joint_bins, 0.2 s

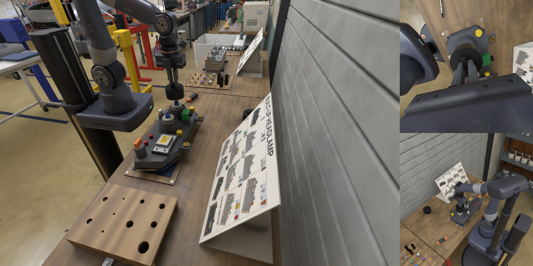R joints -1 6 109 0 65 -88, 361 3 1090, 0 0 -100, 100 -3 0, 11. Torso joints 561. Base. Camera 649 -701 1417, -20 76 -63, 97 23 -3

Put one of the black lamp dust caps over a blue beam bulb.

128 129 130 128 124 128 0 128 128 128 128
